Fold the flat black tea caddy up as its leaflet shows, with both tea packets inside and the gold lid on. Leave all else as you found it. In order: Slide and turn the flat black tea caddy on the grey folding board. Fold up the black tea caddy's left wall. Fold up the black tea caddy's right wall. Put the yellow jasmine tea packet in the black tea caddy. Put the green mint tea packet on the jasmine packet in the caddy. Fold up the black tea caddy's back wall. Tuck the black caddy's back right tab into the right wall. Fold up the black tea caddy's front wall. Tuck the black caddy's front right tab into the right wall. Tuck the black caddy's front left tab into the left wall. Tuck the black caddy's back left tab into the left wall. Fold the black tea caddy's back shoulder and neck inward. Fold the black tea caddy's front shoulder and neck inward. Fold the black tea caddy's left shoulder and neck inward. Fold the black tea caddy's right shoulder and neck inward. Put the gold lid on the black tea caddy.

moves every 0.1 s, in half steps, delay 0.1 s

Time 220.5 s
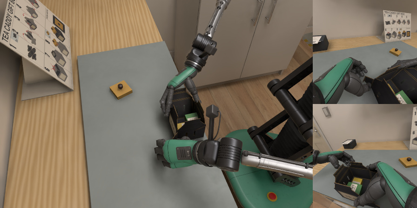C550 R521665380515571431402499478093t515494624i521605625m505598626r488598622l472605602e577615492 L511668353490577564599500515028t515474624i521428625m504433625r488432621l472430609e622624304

L522500494t500498500
L521500492500496500500t500498500i500504500r500502500l500502500
L521500492t500499500i500501500
Rr500499500 L523502493t500495499i500503499m501502499r500501500
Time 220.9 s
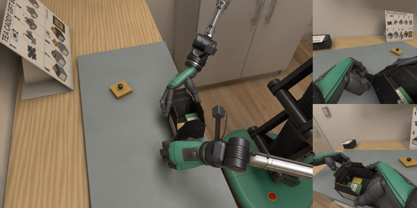C550 R521665380514571431402499478092t516494624i521605625m505598626r488598623l472605602e577615492 L516668352488577563598500518023t515472624i521432625m504435625r488434621l472432609e627624301

L526500494500506500500t500499500i500503500m500501500
L530500497500510500500t500498500i500502500r500504500l500504500
L525500501502508499500t500494498i500504499m500502499r500505500l500505500
L516502501501502497500t501492498i500504499m500502499
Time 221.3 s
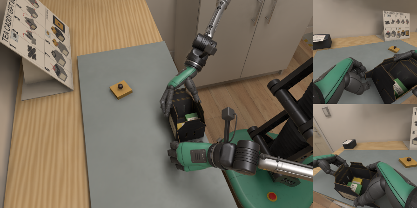C550 R521665380514571431402499478092t516494625i521605625m505598626r488598623l472605602e577615492 L521668351491577564599500514018t515468624i521434625m504436625r488438621l472436609e631624298

L510500506499490498500t501492498i500505499m500503499l500503500
L510502511499476498500r500501500
L511502513500462500500t500495499i500503499m500502500
L511502514500452500500t500494498i500504499m500503500r500502500l500501500
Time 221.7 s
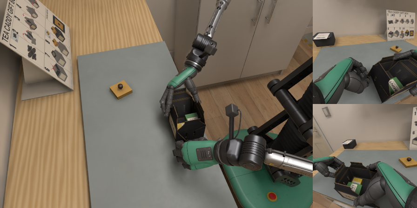C550 R521665380514571431402499478092t516494624i521605625m505598626r488598623l472605602e577615492 L523669353482577562596499528007t516460622i521439624m504439624r488440621l472439609e635627299

L510500515498444501500t500494498i500504499
L509500514498442501500t500494498i500505499m500503499r500502500l500502500
L507500514500442500500t500495498i500504499m501503499r500502500
L507502514500444500500i499504499l501502500
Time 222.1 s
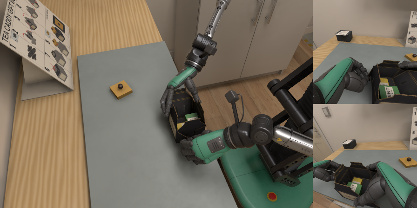C550 R521665380514571431402499478092t516494625i521605625m505598626r488598623l472605602e577615492 L524668355460577550578500563000t516454620i521442623m504443623r488442621l472440609e642638312

Rt499512502r500498500 L506502513498450501500m500502500r500502500
L505502511498458501500t501497499
L504500509500468500500t499511505i501494502m500498502r500498500l500498500
L504500507500478500500t500508503i501497501r499500500l500501500
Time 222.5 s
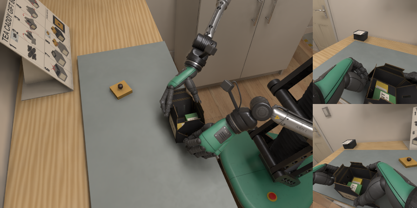C550 R521665380514571431402499478092t515494625i521605625m505598626r488598622l472605602e577615492 L525668356446576536556500583000t515455620i520442624m504444624r488444621l473441609e643645327

L500500504500488500500t500500501i500502500m500500501l499500500
Lt502488496i500508498m500504499r500499500l500499500
L498502501t501490497i500506499m500503499r500502500l500502500
L500502500499500498500t500499500i500501500m500501500r501503500l500503500
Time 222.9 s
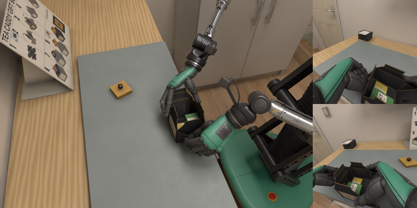C550 R521665380514571431402499478092t515494624i521605625m505598626r488598622l472605602e577615492 L525668357444576533551500586000t516453621i521443624m504445624r487443621l472441609e643646329

Lt500505502r500504500l500504500
Lt500506502i500499500m500498500r501500500l500501500
Lt499509503i500500501m500497501r500496500l500496500
hold
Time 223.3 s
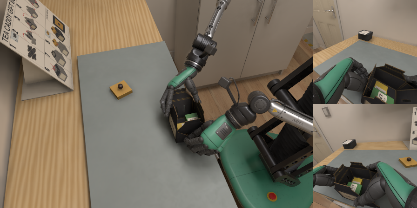C550 R521665380514571431402499478092t515494624i521605625m505598626r488598622l472605602e577615492 L525668357445577533551500586002t515460623i521442625m504444625r488445621l472443609e643646329

Li500500501
L498500501t500504501
L498500501500506500500
L493500499500526500500e498486459
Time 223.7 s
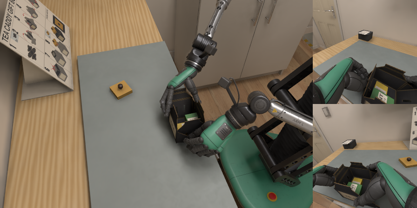C550 R521665380514571431402499478092t515494624i521605625m505598626r488598622l472605602e577615492 L525668357445577534552500585005t515462624i521442626m504442626r488442622l472440609e643645329

L489500496500544500500t500504501
L487500495500554500500t501505501
L488500497502552499500
L488500497502542499500
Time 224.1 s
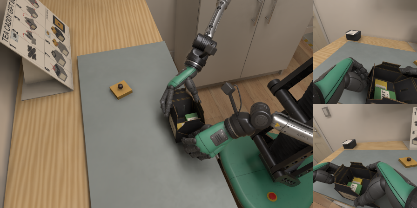C550 R521665380514571431402499479092t515494624i521605625m505598626r488598622l472605602e578615492 L524669357459577549577500564007t514464624i521442626m504442626r488442622l472440609e641640315

L488498497502530499500i500501499
L487498500500524500500t501502500e479472466
L487498500501520502500t501500500
L487498500501516502500
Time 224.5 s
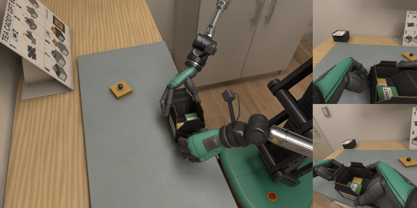C550 R521665381514571431402499479092t515494624i521605625m504598626r488598622l472605602e578615492 L522668356469577556588500548011t515468625i521442625m504442626r488442622l472440609e637634308

L491500500502510499500t501497499
L499500503500500500500
L506500504500496500500t500495499
L512500505500502500500t500495499i501500501
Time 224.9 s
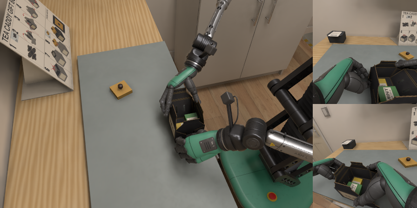C550 R521665381514571431402499479092t516494625i521605625m504598626r488598622l472605602e578615492 L522668357471577557589500546010t515467625i521441625m504442626r488442622l472440609e637633307

L511500504500508500500t500495499
L510500502500512500500t500499500
L507500505500512500500
L507500505500512500500i500504499
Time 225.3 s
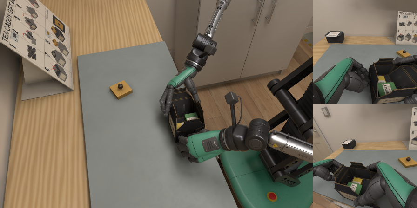C550 R521665381514571431402499479092t515494624i521605625m504598626r488598622l472605602e578615492 L524668357474577559592500539008t515463624i522439627m504442626r488442622l472440609e637631304

L505500506502512499500t500501500i499505498
L506500508502512499500
L506502508500510500500i500506498
L504500507500506500500
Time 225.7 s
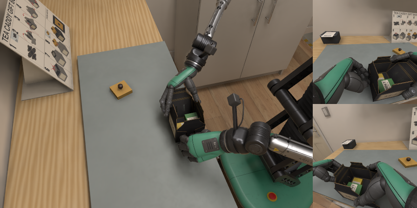C550 R521665381514571431402499479092t515494624i521605625m504598626r488598622l472605602e578615492 L525668357479577561594500533008t515464624i521442625m504442626r488442622l472440609e637629302

L501500506
hold
Li500504498
L502500504500500500500
L508500498497492499500i500504499
L513500494494484496500
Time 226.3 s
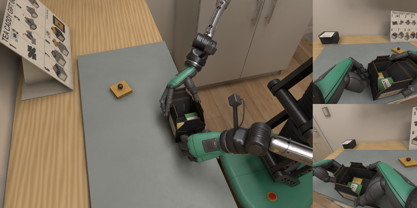C550 R521665381514571431402499479092t515494624i521605625m504598626r488598622l472605602e578615492 L525668358479577561595500532006t515464624i521444624m504442626r488442622l472440609e638630302

L513500496490482494500i500499501
L512498501488482493500i500497501
L511498504486484494500
L510498506486484494500
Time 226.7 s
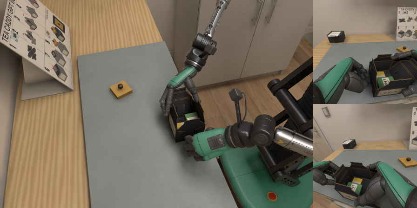C550 R521665381514571431402499479092t515494624i521605625m504598626r488598622l472605602e578615492 L528668357475582552590499544006t515464624i521444625m504442626r488442622l472440609e639633305

L507500514488486493500i500499500
L502500519491488495500
L500500513495494498500
L501500506497498499500
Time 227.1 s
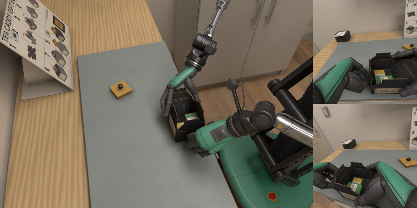C550 R521665381514571431402499479092t515494624i521605625m504598626r488598622l472605602e578615492 L529668359474586543585500552006t513463624i521442625m504442626r488442622l472440609e638635309

hold
Rt500508502i499494502m500499500 L500498496500502500500t502507501i500495500m500496500r500495500l500495500
Rt500502500i500499500r500499500 L501488475500510500500t503511501i500493500m500493500r500493500l500493500
Rt500499500i500501500m500501500r500501500l500501499 L501478457504518500500t503509501i500496500m500496500r500496500l500496500
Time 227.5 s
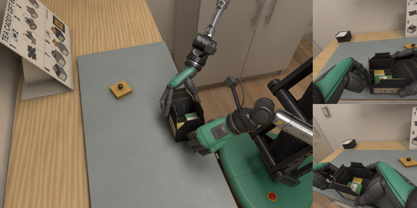C550 R521665381514571431402499479094t515493624i521605625m504598626r488598622l472605602e578615492 L530668359474587543586500552010t514465624i521440625m504440625r488439621l472437609e638634308

Ri500501499m500502500r500502500l500502499 L500472455516524506500t501508500i500494500m500493500r500494500l500494500e516458441
Rt500499500i499502499m500503500r500503500l500503498 L499472470528526511500t499509500i500490500m500490500r500490500l500490500e520458446
Ri499502499m500503500r500503500l500503498 L494474487537524513500t499513500i500485500m500486500r500489500l500487500
R501500506t500495498i499506496m500508498r500509498l500505496 L492476502543522515500t499516500i500483500m500485500r500484500l500483500
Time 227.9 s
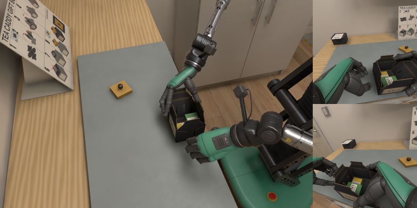C550 R521666381514571431402499479096t515490623i522607624m504600626r488600622l472607601e577615492 L530662352478579557593499537032t516477624i521430625m504430626r488430622l472427610e642627298

R496478529t500487493i499513491m500513494r500513495l500508494 L492482506540518514500t500517500i500482500m500483500r500482500l501484499
R491456549t499486491i499515489m500512494r500512495l500507494 L491486504532514511500t500518500i500482500m500481500r500480500l501484497
R487440560t500492495i500511492r500508496l500505496 L493488504524508508500t500517500i500483501m500481500r500484500l500487495
R487448564t500506504i500490506m500495503r500495503l500490507 L497494504516506506500t500518498i500483498m500482499r500482499l499486493
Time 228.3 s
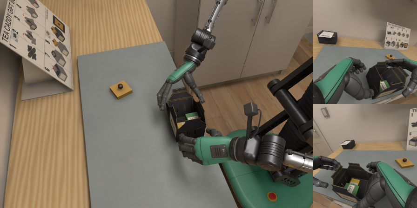C550 R520660387515571431402500479096t515477617i521619615m504613621r488614618l472613596e578608499 L528658354481561577597499525076t515498625i521407626m504408626r488408622l473407608e642624295

R484468572507498501500t500510507i500489508m500489505r500488504l500490508 Lt500516495i500485495m500483496r500482497l500487493
R486492567517498503500i500487508r500488504l500490507 L500498500i500490495l500490494
R492514535527498505500t500508503i500489505m500490502r500490501l500492504 Lt500506497i500492496
R499524503531496505500t500510502i500486503m500489500r500489500l500491504 Li500495497l499496497
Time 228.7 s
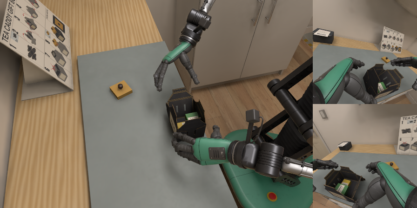C550 R517655401514576437402500478096t515486622i521609623m504604625r488603621l472602603e580601505 L528657355481556580597500523096t515516621i521393624m504389622r487388619l473394601e641623295

R504522489527498505500t500511502i500488502m500488500r500487500l500492504
R503514492518498505500i500490500m500488500r500487500l500499501 L499500498503500501500
R503508496510500502500t500508500i500490500m500488500r500487500l500498501
Rt500510500i500489500m500488500r500488500l500493502 L501500502500500500500
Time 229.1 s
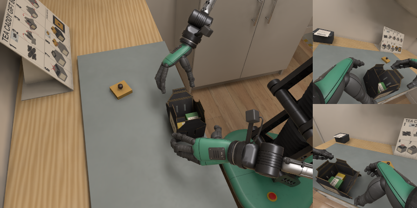C550 R517660400512586450403500477078t515498625i521593626m504589625r488587621l472596607e577602502 L528657354481556581597500523096t515518620i521393624m504388622r487387619l473394601e642624295

R500502500t500510500i500489500m500488500r500488500l500490502
Rt500510500i500489500m500488500r500488500l500490501
Rt500510500i500489500m500488500r500488500l500489500
Rt500509500i500488500m500488500r500489500l500487500
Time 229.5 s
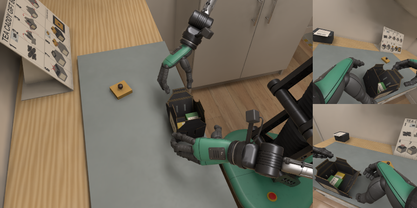C550 R517660400512586451403501477051t515510625i521579626m505574625r488572621l472584609e577603502 L528657355481556581597500523096t515518620i521393624m504388622r487387619l472394601e641624295

Rt500510500i500487500m499495500r500496500l500487500
R500498500t500511500i500494500m499495500r500497500l500488500 L500498500
Rt500512500i500494500m500497500l500495500
Rt500502499i500497499m500498500l500496500 Ll499496497
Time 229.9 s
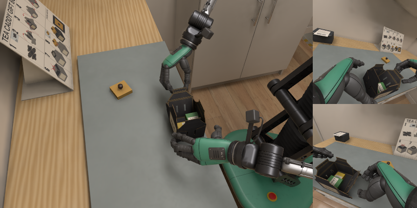C550 R517660400512586451403501477028t515523625i521566626m504565625r488565621l472568609e577603502 L528657355481556581597500523096t515518620i521393624m504388622r487387619l472394601e641624295

Rt500506498i500493498m500497499
Rt500504500i500499500m500499500 L498506510
Rt500507499i500498500m500499500 L495524536
Rt501510498i500496499m500498499 L492538557t500495503i500502501m500504503r500506503l500503502
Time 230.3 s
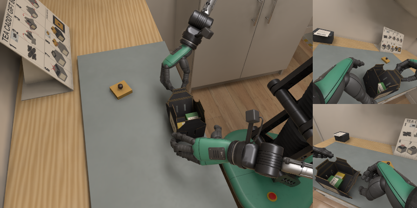C550 R517660400512586451403501477018t515529624i521562625m504562625r488564621l472566609e577603502 L528658356481556581597500523096t515518620i521393624m504388622r487387619l472393600e640625296

Rt500501500i500501500m500501500 L492540557
L492528544m500505503r500505502
L495514522t500496501i500502501m500501500
Lt500498501i501500500m500502501
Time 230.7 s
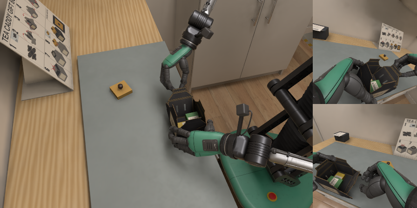C550 R517660400512586451403501477016t515532624i521562625m504563625r488564621l472566609e577603502 L526665366481556581597500523096t515513623i521394624m504392625r488393622l472396603e638630302

L502502499m500501500
Lt500502500m500505501r500504500l500502501
Lt500499500i499500500m500501500r500505500l500503502
Lt500492502i499504501m500502500
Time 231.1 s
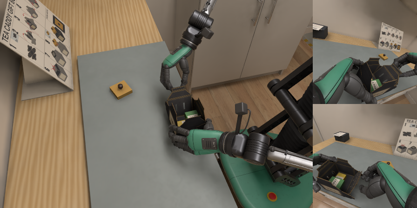C550 R517660400512586451403501477017t515531624i521563625m504563625r488564621l472566609e577603502 L526665366481556581597500523096t515514622i522394624m504395625r488396622l473399604e638630302

Lt500483504i499507502m500503500r500502500
Lt500481505i499509503m500504501
hold
Lt500487502i500509502m500506500r500505500l500503502
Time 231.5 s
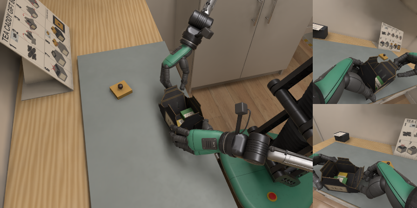C550 R517660400512586451403501477017t515531624i521563625m504563625r488564621l472566609e577603502 L526665366481556581597500523084t515498626i521400626m504398626r488399622l473400604e638630302

Lr500503500l500502501
hold
Lt500497500i500503500m500503500
Lt500497500
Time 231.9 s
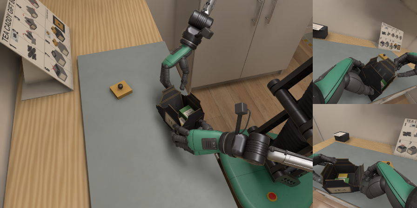C550 R517660400512586451403501477017t515531624i521563625m504563625r488564621l472566609e577603502 L526665366481556581597500523069t515489628i521408628m504404626r488402622l473403606e638630302

Lt500500499i500501499m500501499r500499500l499498499
Lt500513498i500490497m500492498r500492498l500494497
Lt498528493i500479493m500483495r500485496l499485491
Lt498532490i500478492m500482495r500485495l500486491
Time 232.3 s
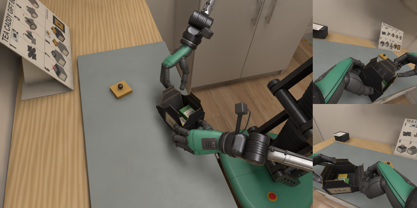C550 R517660400512586451403501477017t515531624i521563625m504563625r488564621l472566609e577603502 L526665366481556581597500523077t515494626i521404626m504401624r488397621l473400605e638630302

Lt498524490i500482492m500484494r500487494
Lt499513494l500495496
Lt502505497i500496498m500495498r500496498
Ll499496497
